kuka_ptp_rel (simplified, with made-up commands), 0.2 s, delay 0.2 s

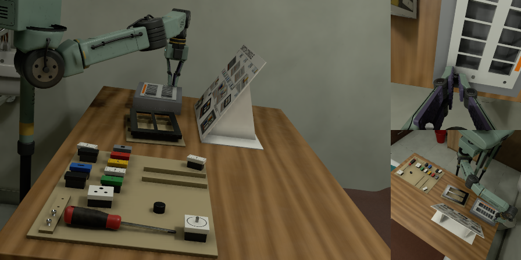R joints -49 107 -99 50 -71 94 -20, 413 644 69, 0 0 -100, -89 -46 0, 7. Torso joints 584. Base. Camera 939 -1144 454, -21 93 -29, 95 26 14

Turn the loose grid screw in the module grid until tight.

PTP_REL {A1 0.13, A2 0.58, A3 -1.31, A4 0.09, A5 1.29, A6 -0.73, A7 22.86}
GRIP(0.0)
